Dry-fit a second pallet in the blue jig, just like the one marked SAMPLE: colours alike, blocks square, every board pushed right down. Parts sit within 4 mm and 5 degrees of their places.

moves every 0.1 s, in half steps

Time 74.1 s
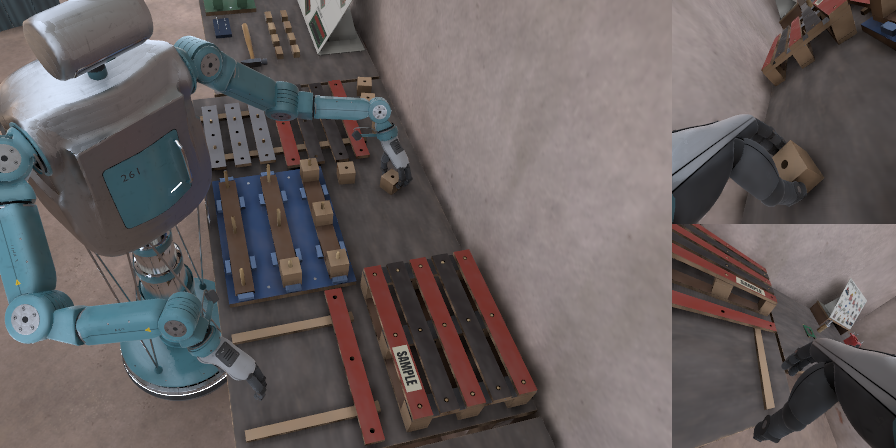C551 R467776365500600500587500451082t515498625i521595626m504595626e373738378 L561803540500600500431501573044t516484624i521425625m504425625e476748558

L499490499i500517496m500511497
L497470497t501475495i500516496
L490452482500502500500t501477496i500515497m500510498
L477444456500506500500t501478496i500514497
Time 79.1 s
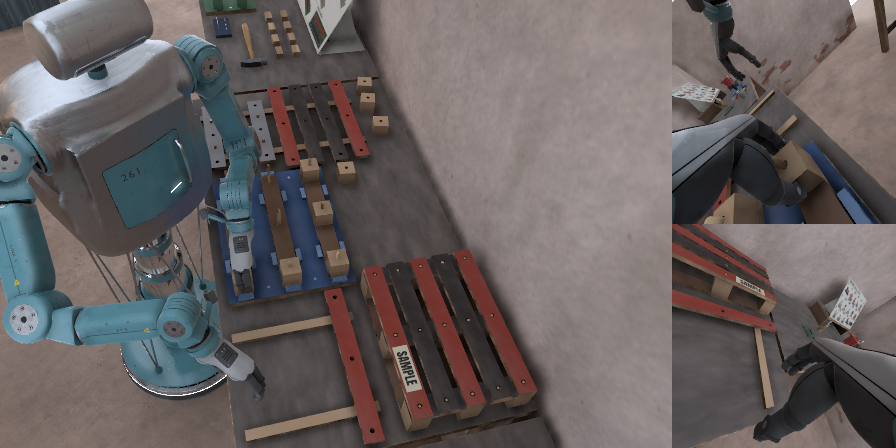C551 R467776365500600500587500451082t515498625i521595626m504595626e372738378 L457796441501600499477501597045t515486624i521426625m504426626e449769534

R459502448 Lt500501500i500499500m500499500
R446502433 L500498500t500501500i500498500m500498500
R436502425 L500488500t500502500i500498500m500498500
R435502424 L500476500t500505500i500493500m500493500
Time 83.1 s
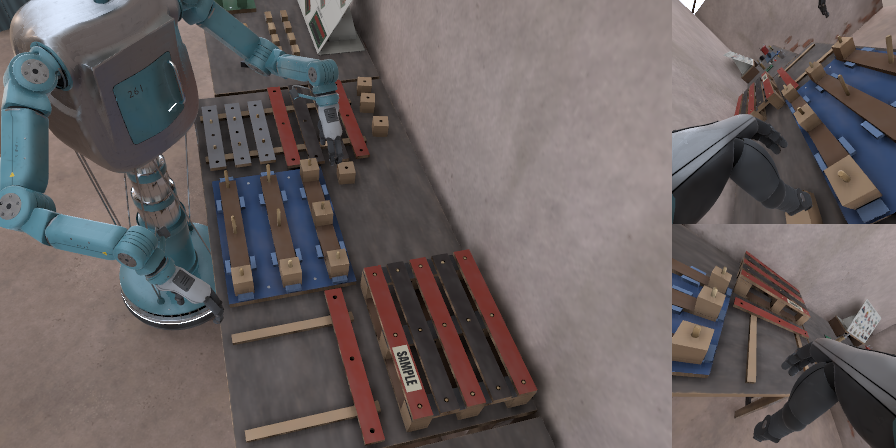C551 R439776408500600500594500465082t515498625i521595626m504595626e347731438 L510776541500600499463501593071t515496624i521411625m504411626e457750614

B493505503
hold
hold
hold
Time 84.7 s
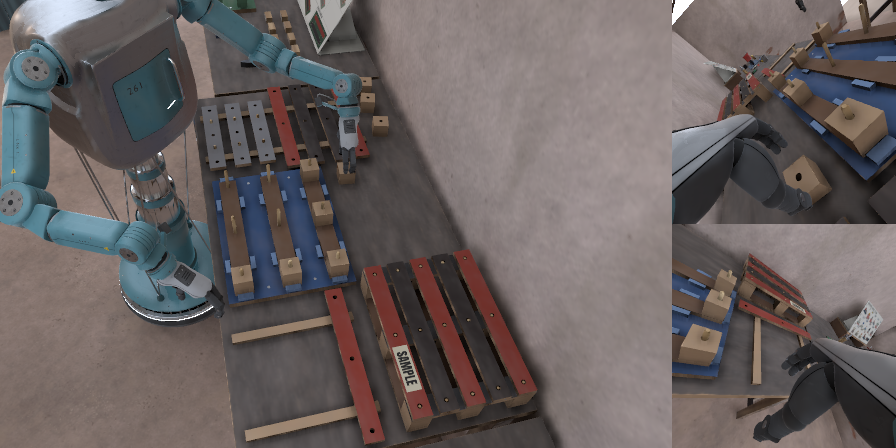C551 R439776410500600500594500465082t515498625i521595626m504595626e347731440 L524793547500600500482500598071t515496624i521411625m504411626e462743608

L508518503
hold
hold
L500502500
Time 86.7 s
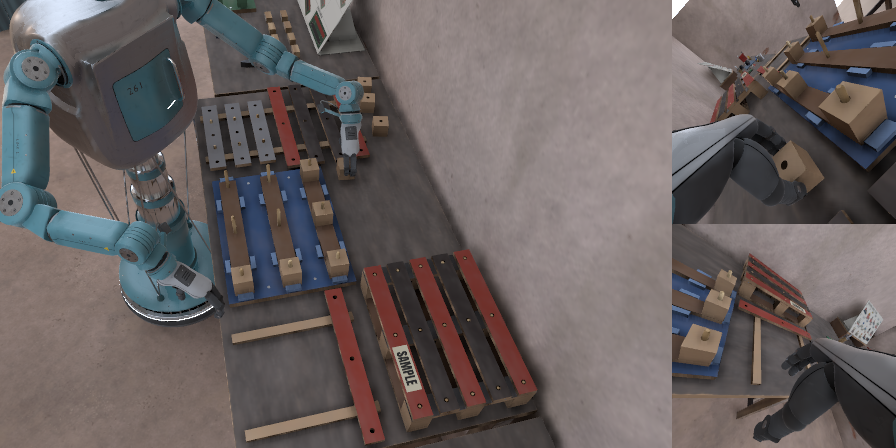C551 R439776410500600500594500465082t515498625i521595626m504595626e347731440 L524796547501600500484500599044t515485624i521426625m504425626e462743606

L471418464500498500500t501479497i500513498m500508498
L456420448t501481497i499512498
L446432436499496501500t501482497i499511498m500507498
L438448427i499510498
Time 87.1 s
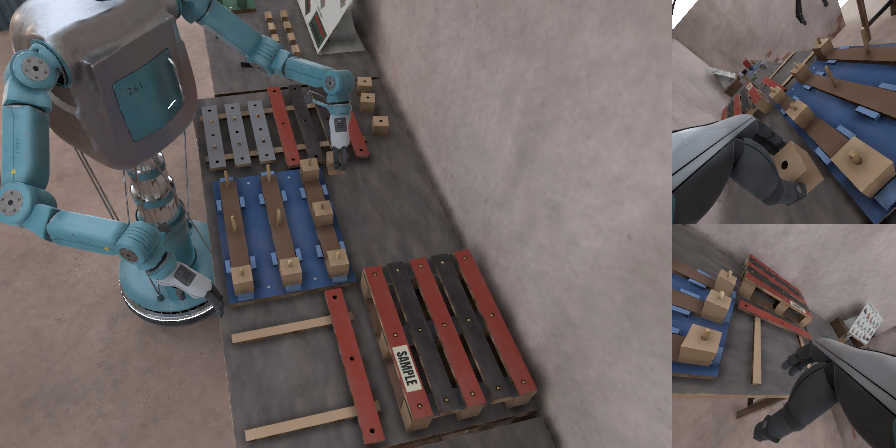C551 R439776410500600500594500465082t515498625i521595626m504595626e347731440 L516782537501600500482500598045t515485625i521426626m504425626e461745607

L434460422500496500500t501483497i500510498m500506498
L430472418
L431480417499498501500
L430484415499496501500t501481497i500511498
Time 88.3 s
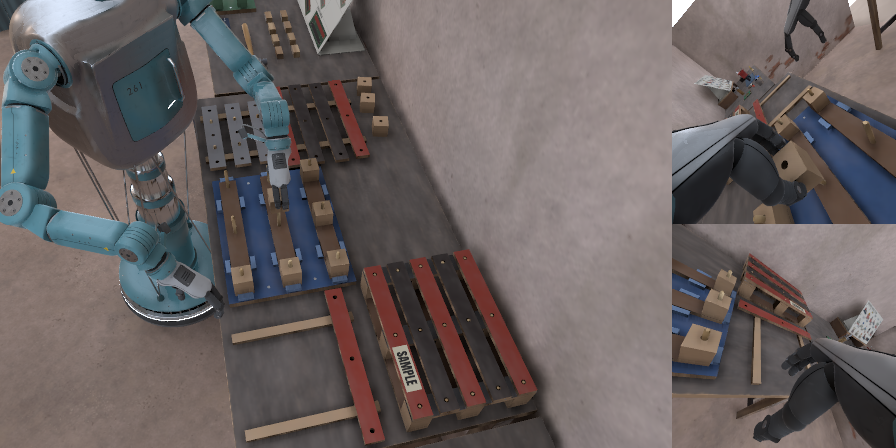C551 R439776410500600500594500465082t515498625i521595626m504595626e347731440 L477776492500600500476500597045t515485624i521426626m504425625e454746582

L497508497
hold
hold
L501504499500498500500
L503510497500496500500
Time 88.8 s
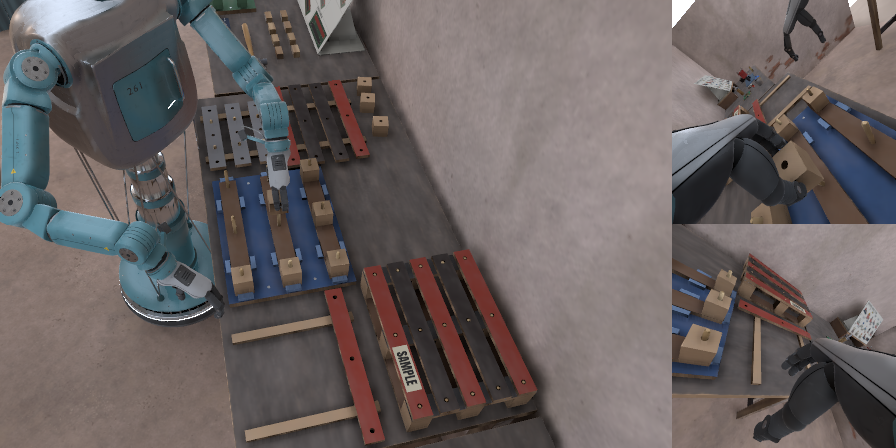C551 R439776410500600500594500465082t515498625i521595626m504595626e347731440 L477776492500600500476500597045t515485624i521426626m504425625e453746582

L500516497
L500522500
L500534500
L500544500
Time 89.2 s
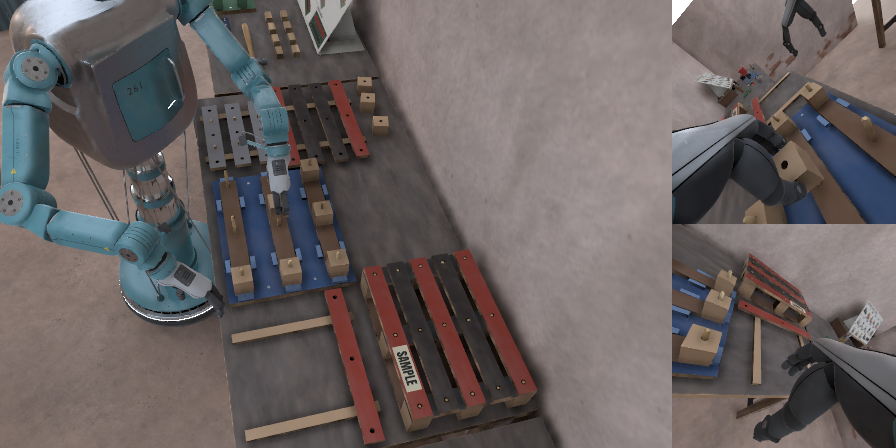C551 R439776410500600500594500465082t515498625i521595626m504595626e347731440 L477781491500600500474500597045t515485624i521426626m504425625e452747582

L500556500
L500562500
L500558500
L500542500
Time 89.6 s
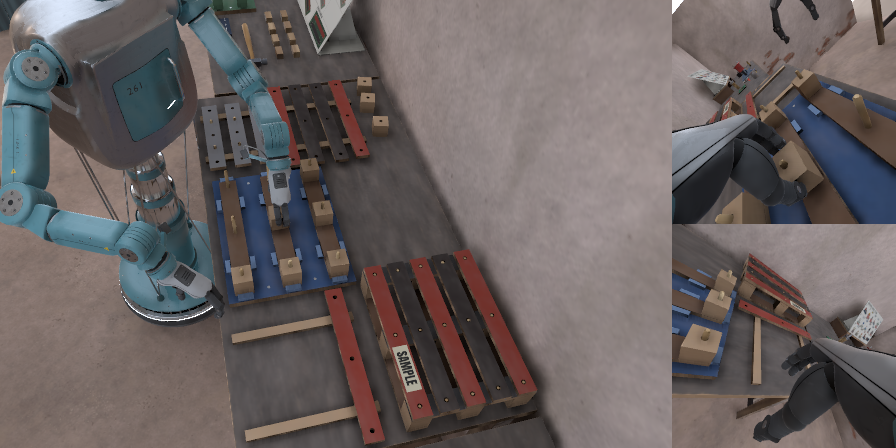C551 R439776410500600500594500465082t515498625i521595626m504595626e347731440 L477793491500600500474500597045t515485624i521426626m504425625e449750582

L500524500
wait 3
L500504500t501490499i500506499m500503499
L500502500t500499500i500500501m500500501
Lt500501500i500499500m500499500
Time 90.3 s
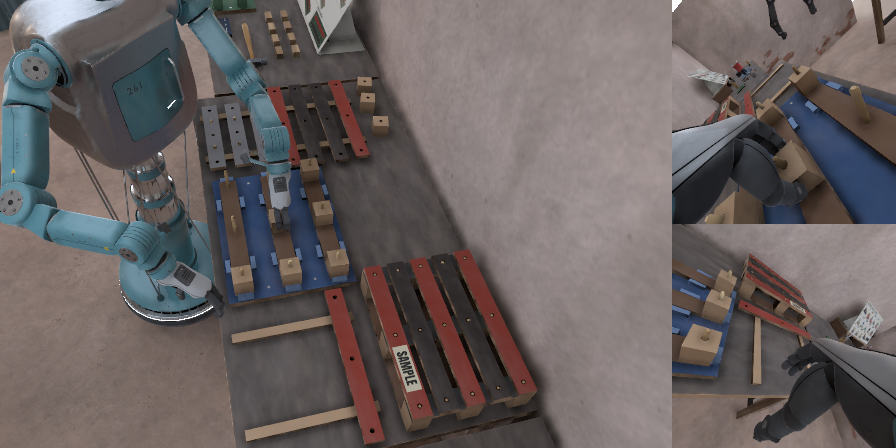C551 R439776410500600500594500465082t515498625i521595626m504595626e347731440 L477796491500600500474500597047t515487624i521425626m504424626e448751582

L500498500t500501500i500498500m500498500
L500490500t500502500i500498500m500498500
L500476500t500502500i500497500m500497500
L501460501t500507500i500491500m500491500
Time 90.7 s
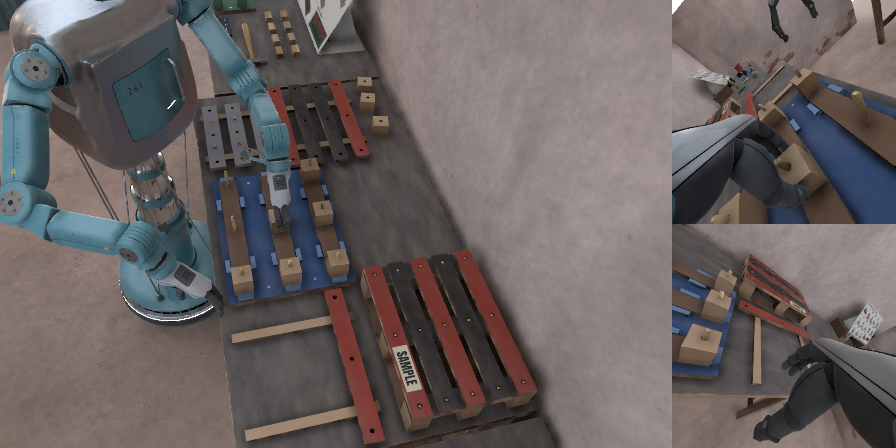C551 R439776410500600500594500465082t515498625i521595626m504595626e347731440 L477794491500600500474500597051t515488624i521422626m504422626e449750582

L502450506t500509500i500488500m500489500
L512448519500494500500t500506500
L523452535500488500500
L540464560501480501500
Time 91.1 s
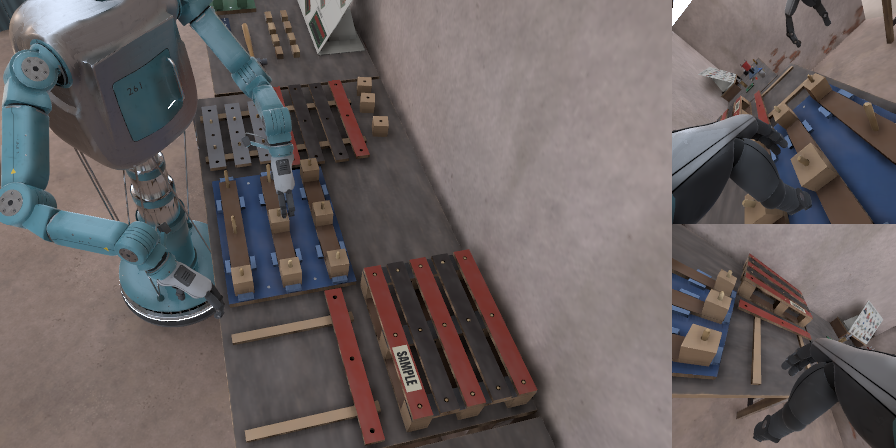C551 R439776410500600500594500465082t515498625i521595626m504595626e347731440 L481782496500600500469500595070t515496625i521411626m504411626e452749585

L555474580501474501500
L561486590500470500500
L561492593500468500500
L562496594501468499500
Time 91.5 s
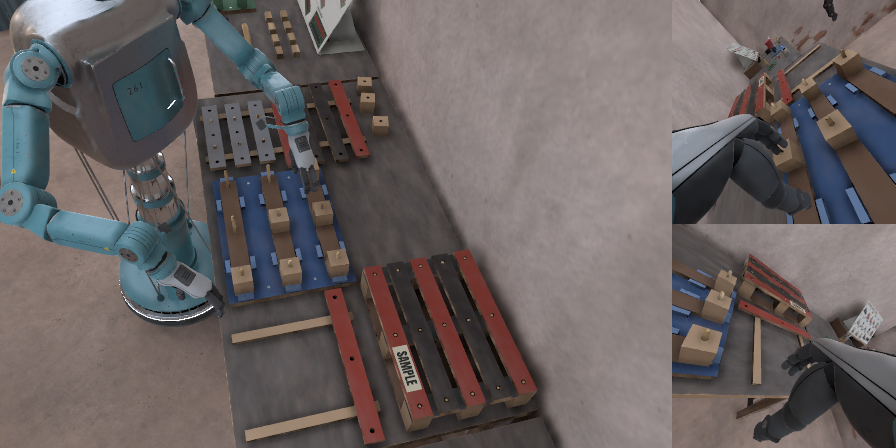C551 R439776410500600500594500465082t515498625i521595626m504595626e347731440 L494779515500600500449500586070t515496625i521411626m504411626e454751599

L564498593501468499500
L563500591500468500500
L563502591500470500500
L562504594500470500500
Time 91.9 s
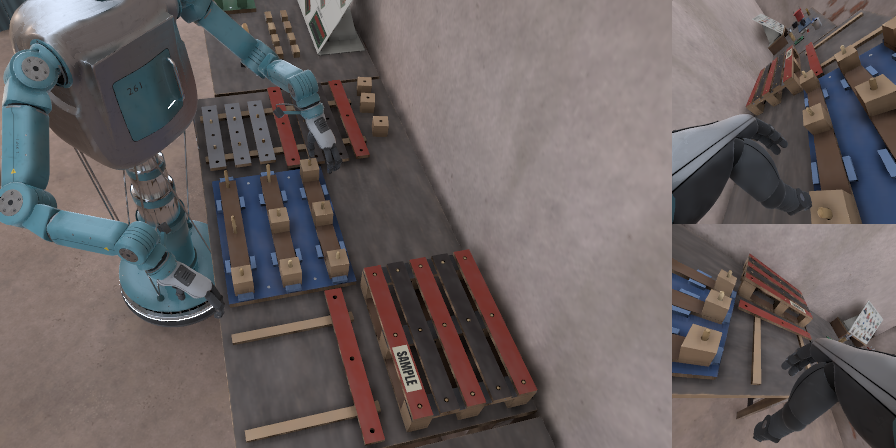C551 R439776410500600500594500465082t515498625i521595626m504595626e347731440 L507779535500600499431500572070t515496625i521411626m504411626e455751611

L562508594500468500500
L563510591501468499500
L563514591503468500500
L563516591500470500500
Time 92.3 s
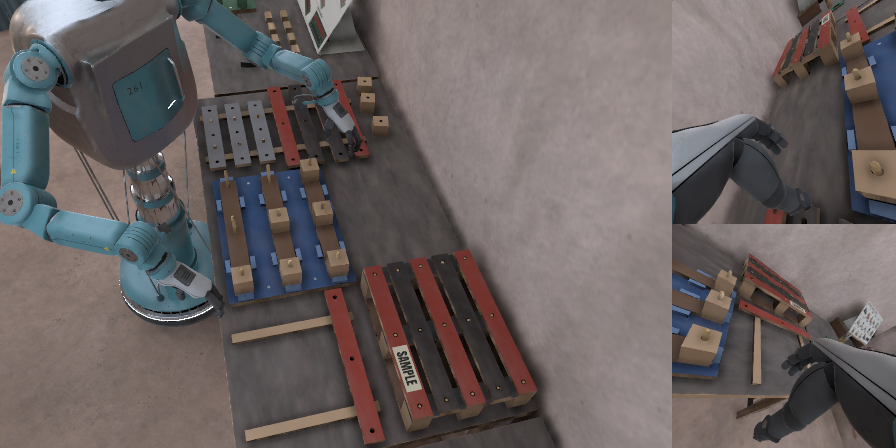C551 R439776410500600500594500465082t515498625i521595626m504595626e347731440 L521782554500600500416500554070t515496625i521411626m504411626e455750621

L561518593500470500500
L561516593501470499500
L563516591501468499500
L563518591500468500500
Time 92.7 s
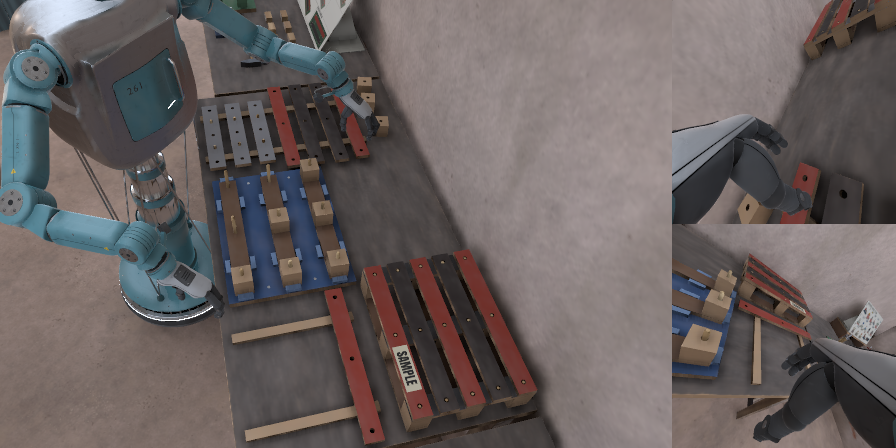C551 R439776410500600500594500465082t515498625i521595626m504595626e347731440 L534785574500600500406500534070t515496625i521411626m504411626e455748627

L561518590500468500500e510484518
L560516591501470499500e512482513
L561518593501470499500e514482504
L560520588501470499500
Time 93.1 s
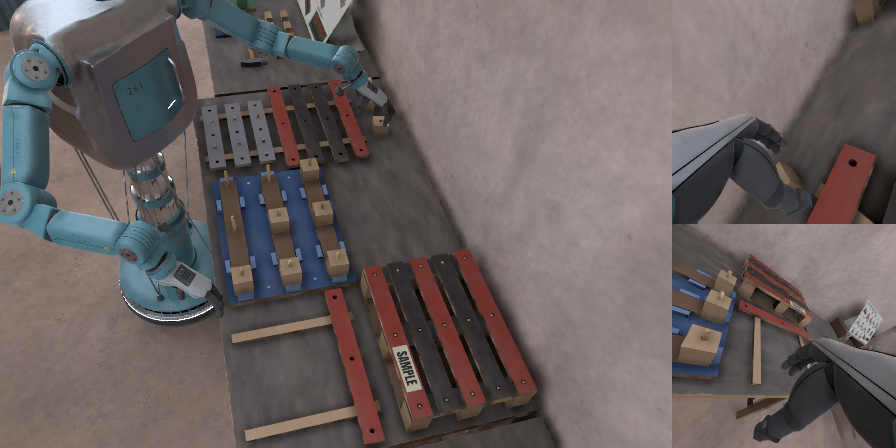C551 R439776410500600500594500465082t515498625i521595626m504595626e347731440 L547789593500600500401500512070t515496625i521411626m504411626e458745629

L556524581501472499500
L542528559499480499500
L523530535501488499500
L509520513501494499500
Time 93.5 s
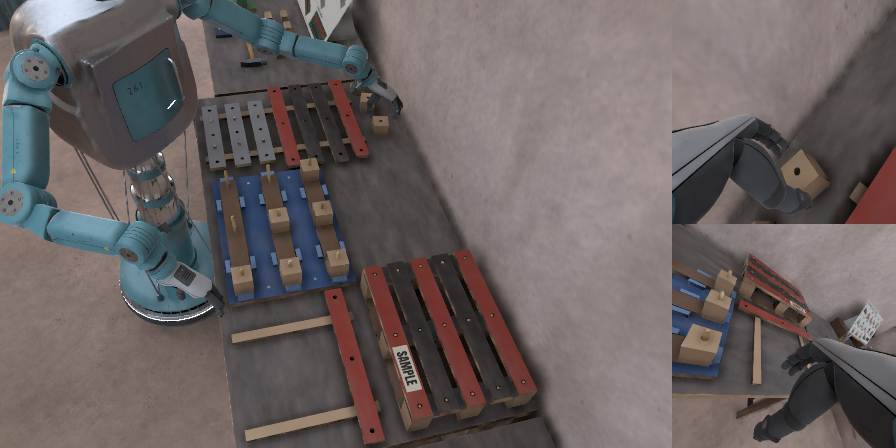C551 R439776410500600500594500465082t515498625i521595626m504595626e347731440 L554795604500600500400500499070t515496625i521411626m504411626e461742626

L503506503
hold
hold
L500528500t500494500i500502500m500506500
L500550500500498500500t500489500i500508500m500511500
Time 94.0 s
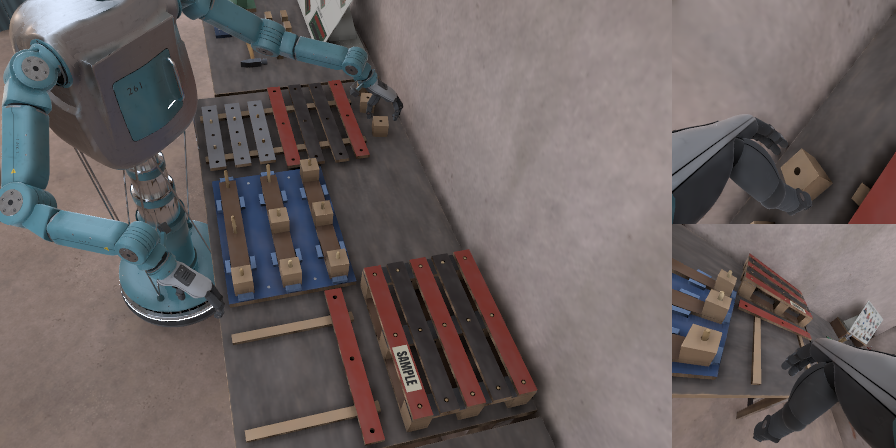C551 R439776410500600500594500465082t515498625i521595626m504595626e347731440 L555797604501600500400501498068t515495625i521411626m504412626e461742625

L500546497t500488500i500509500m500512500
L501522499t500489500i500509500m500511500
Lt500497500i500510499m500506499
L500502500t500497499i500501499m501502499
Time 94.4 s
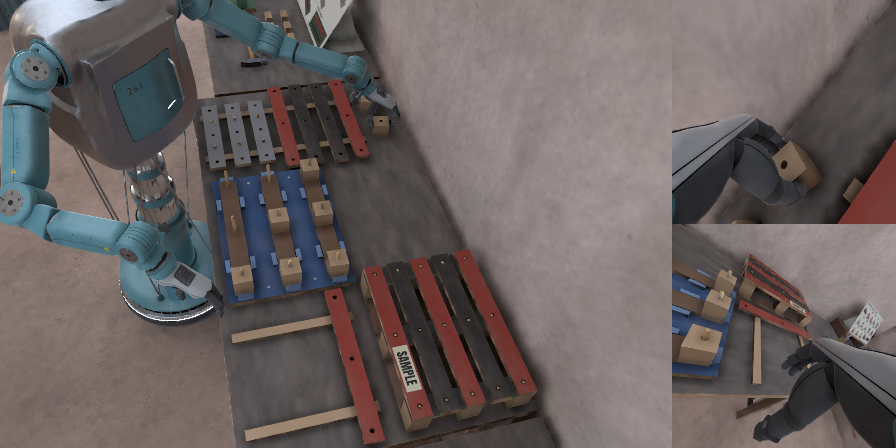C551 R439776410500600500594500465082t515498625i521595626m504595626e347731440 L555803604500600500400500497048t515485625i521421626m504423626e461742623

Lt501486498i500505499m501505498
Lt501475495i499510498m501508498
Lt501474495i499513498m500509498
Lt501473494i499517497m500514497
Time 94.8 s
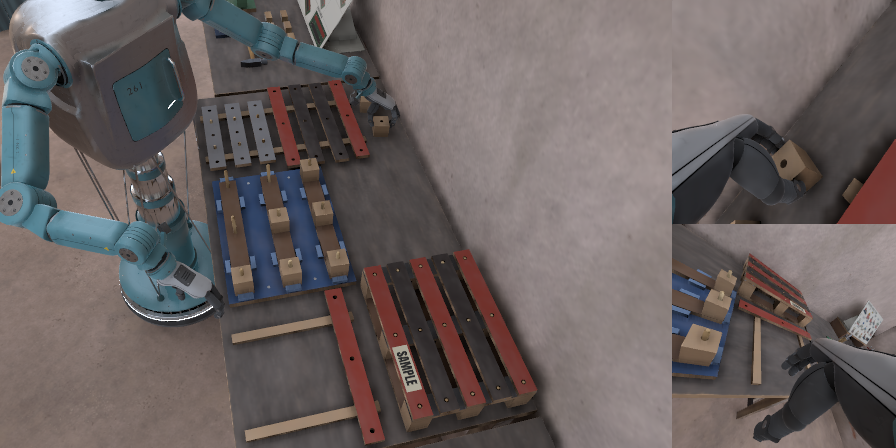C551 R439776410500600500594500465082t515498625i521595626m504595626e347731440 L555803604500600500400500497045t516483624i521423625m504423625e461743623

L500496500
L497478500t501474494i500516497
L493460495500504500500t501475494i500514497m500512497
L474450480500512500500t501477495i500513498
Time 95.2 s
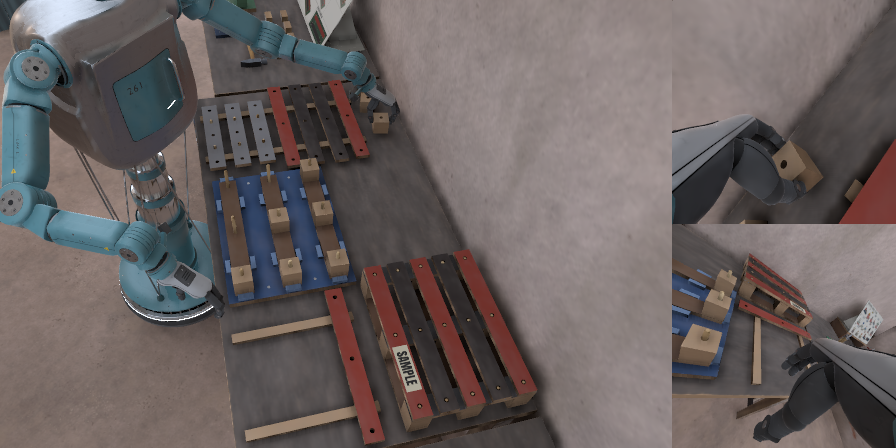C551 R439776410500600500594500465082t515498625i521595626m504595626e347731440 L554798603500600500400500499044t516483624i521424625m504424626e460743625

L453450462501520501500t501478495i500512498m500511497
L434456447501530501500t500479495i500511498
L422464436499536501500t500480496m501510497
L415472431499538501500i500510498
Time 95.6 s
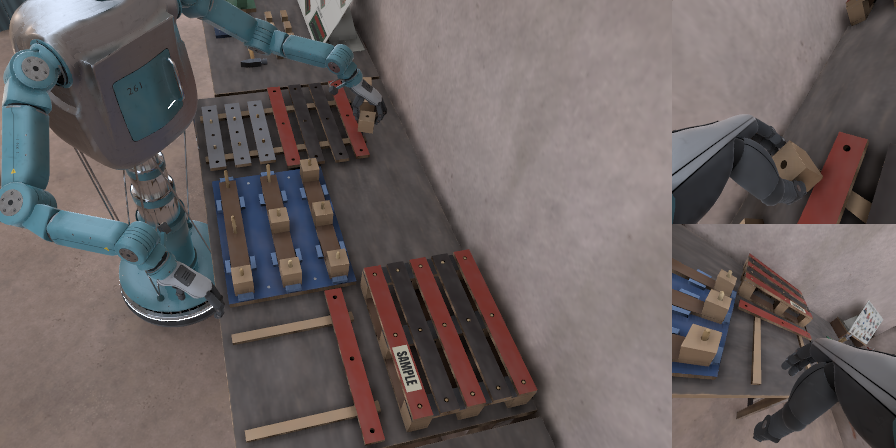C551 R439776410500600500594500465082t515498625i521595626m504595626e347731440 L539789592501600500402500521044t516483624i521424625m504424626e454746634

L415474431499536501500t500480496
L415474431499538501500m500510498e481502527
L415474431500538500500e486498523
L415474431501538501500
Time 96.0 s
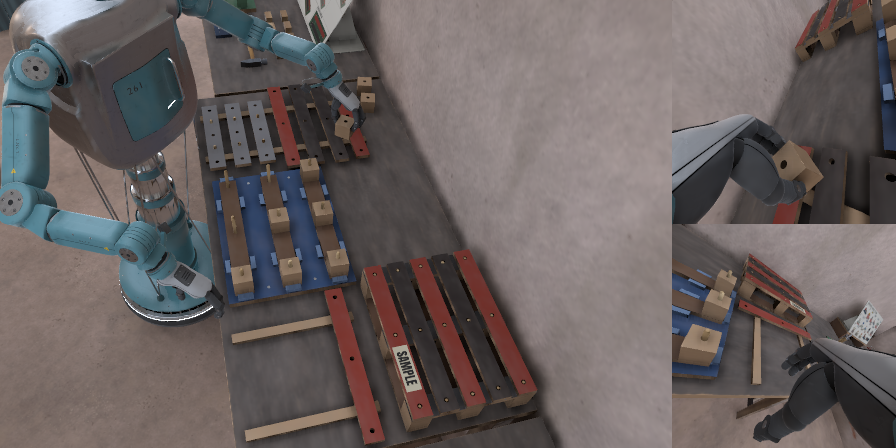C551 R439776410500600500594500465082t515498625i521595626m504595626e347731440 L524784580501600501410501543045t515483624i521424625m504424626e449747640

L415474428500538503500
L415474431499538501500
L415472431499538501500
L415472431499538501500
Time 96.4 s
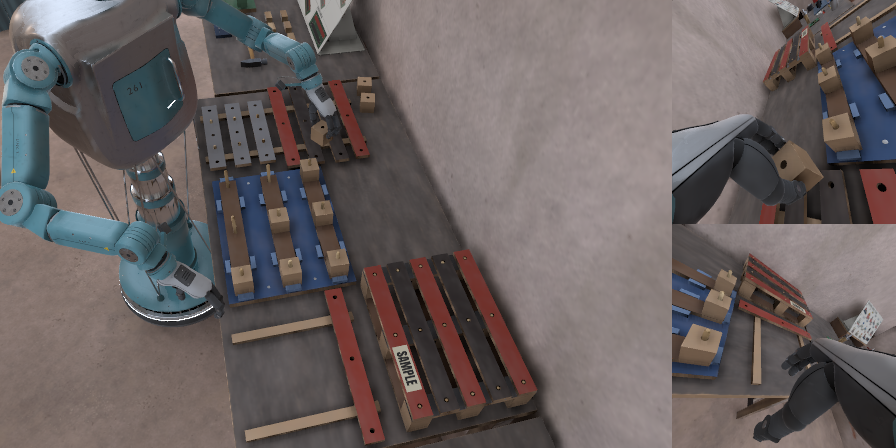C551 R439776410500600500594500465082t515498625i521595626m504595626e347731440 L503778564501600500427500569045t515483624i521424625m504424626e448748640

L416474430499538501500
L416478430499538501500
L416480430501538501500
L415482431501538501500
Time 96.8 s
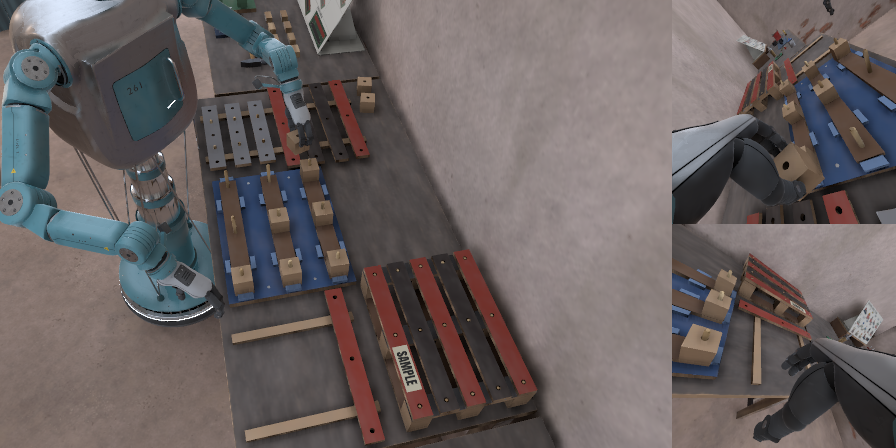C551 R439776410500600500594500465082t515498625i521595626m504595626e347731440 L485773549501600501449500586045t515483624i521424625m504424626e450749635

L415486431499538501500
L419494433499536501500
L426502440500532500500
L449514457500524500500
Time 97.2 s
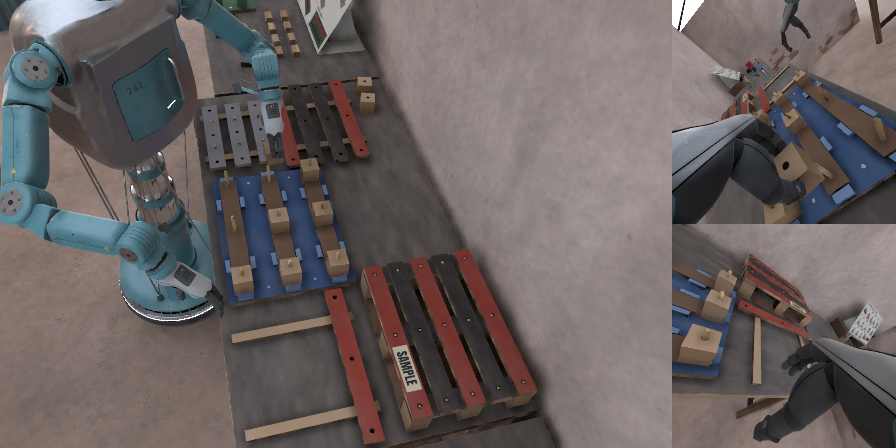C551 R439776410500600500594500465082t515498625i521595626m504595626e347731440 L469773536501600501472500596045t515483624i521424625m504424626e451752625

L470522476499514501500
L488518489
L496510498
hold
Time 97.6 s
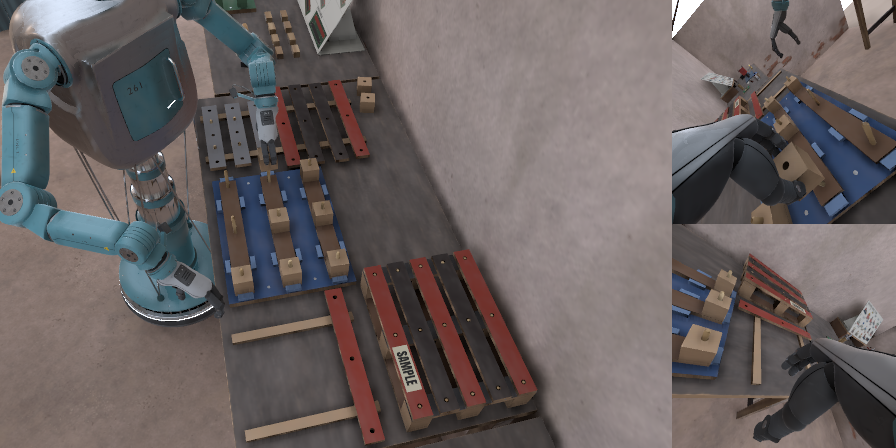C551 R439776410500600500594500465082t515498625i521595626m504595626e347731440 L466776534500600500475500597045t515483624i521424625m504424626e450754624

hold
hold
L500500500499504499500
L499500501497508497500
L499508501
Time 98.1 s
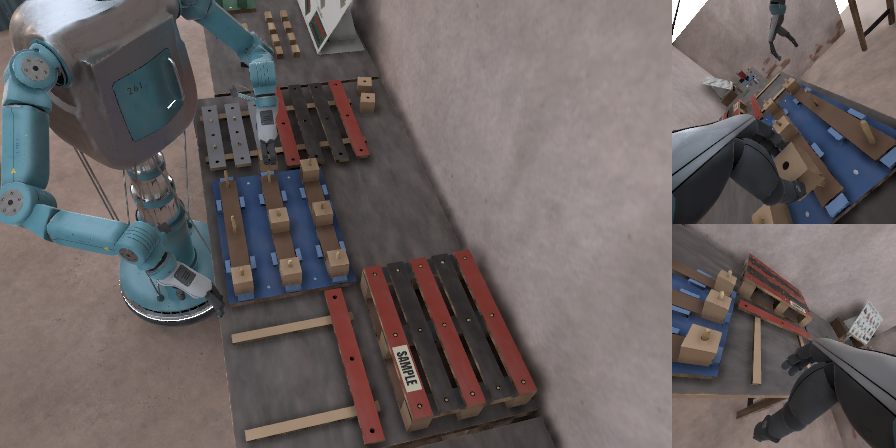C551 R439776410500600500594500465082t515498625i521595626m504595626e347731440 L466776534501600499479502598045t515483624i521424625m504424626e450753624

L499518501
L500532500
L500544500
L500556500
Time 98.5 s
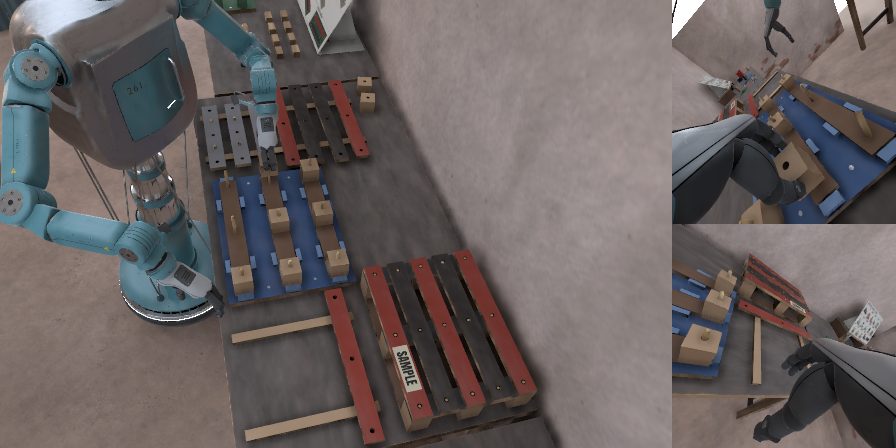C551 R439776410500600500594500465082t515498625i521595626m504595626e347731440 L466782534501600499479501598045t515483624i521424625m504424626e448755626

L500562500
L499558501
L500544500
L500524500
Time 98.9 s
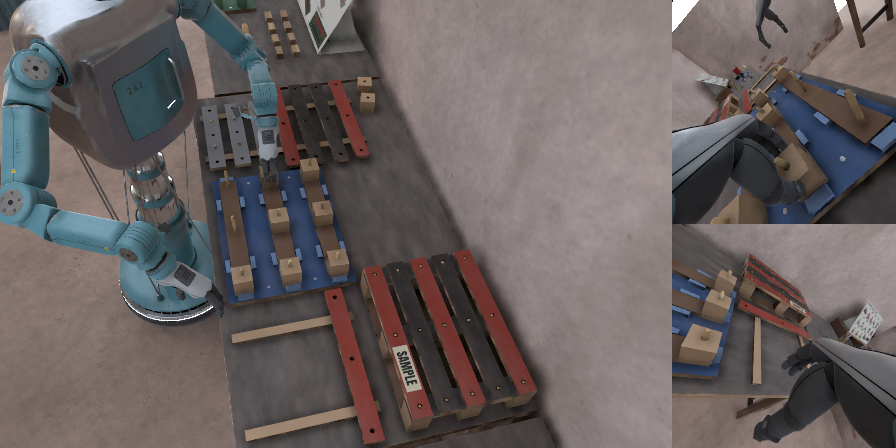C551 R439776410500600500594500465082t515498625i521595626m504595626e347731440 L466794534502600498479502598045t515484624i521424625m504425626e444757627

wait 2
Lt501484498i500507500m501508498
L499506501t500495500i500502500m500503500
Lt500501500i500499500m500499500
L499502501t500501500
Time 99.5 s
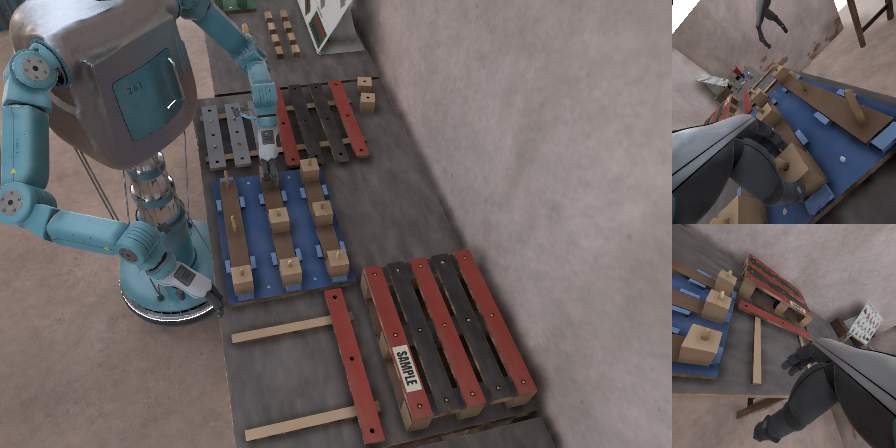C551 R439776410500600500594500465082t515498625i521595626m504595626e347731440 L466794534502600498479502598047t515485624i521423625m504424626e444757627

L500492503t500501500i500498500m500498500
L501478501t500502500i500498500m500498500
L500462500t500505500i500494500m500493500
L503450503t500510500i500489500m500488499
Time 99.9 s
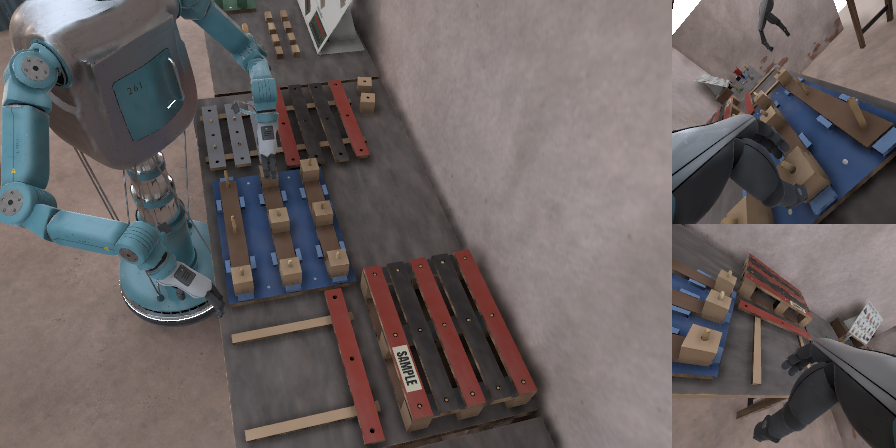C551 R439776410500600500594500465082t515498625i521595626m504595626e347731440 L466790534501600499479502598053t515488624i522420625m504420626e445756627

L510450515500496500500t500508500i500491500
L519460531500490500500
L532476554501482501500
L547492576501476501500
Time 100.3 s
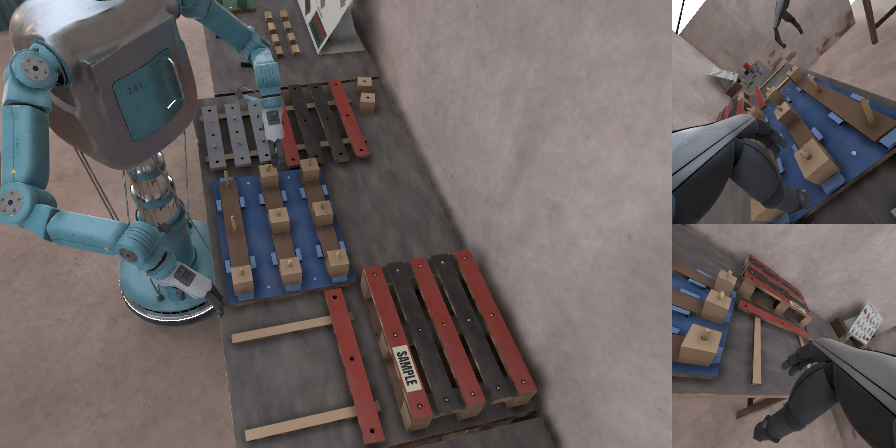C551 R439776410500600500594500465082t515498625i521595626m504595626e347731440 L470782541501600499472501596070t515496624i522411625m504410625e447753632

L554502588500474500500e483478574
L556506592500472500500m500501500
L557508594500470500500
L557508594500470500500
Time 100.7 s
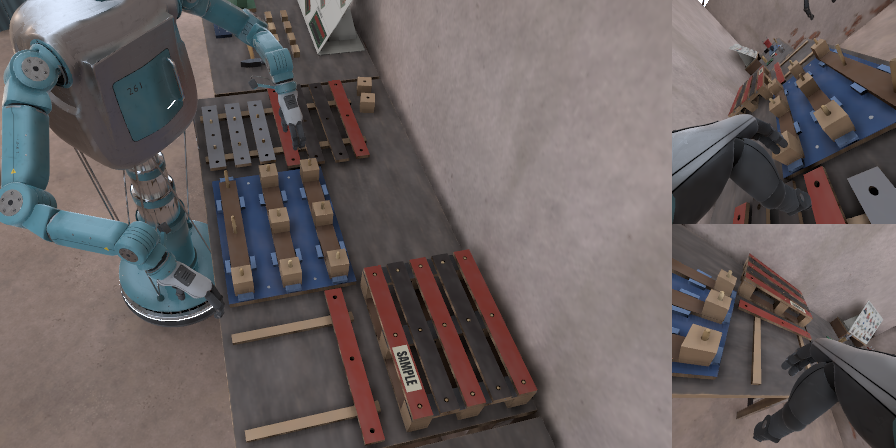C551 R439776410500600500594500465082t515498625i521595626m504595626e347731440 L483783562501600499451502587070t515496624i522411625m504411625e444747647

L558510595500470500500
L558510595501470501500
L557508594503472500500
L557508594501472499500e479472537
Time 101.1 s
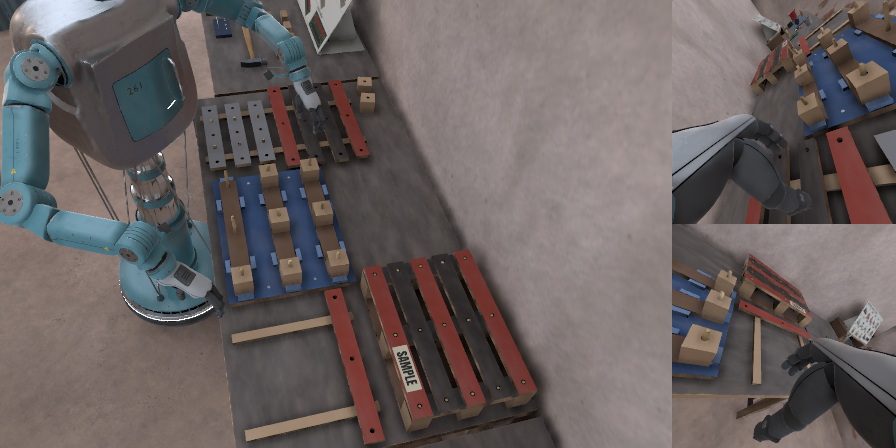C551 R439776410500600500594500465082t515498625i521595626m504595626e347731440 L496784582501600500434501575070t515496624i522411625m504411625e440739660

L557508594500470500500
L557508594500470500500
L558508593501470499500
L558510593503470500500
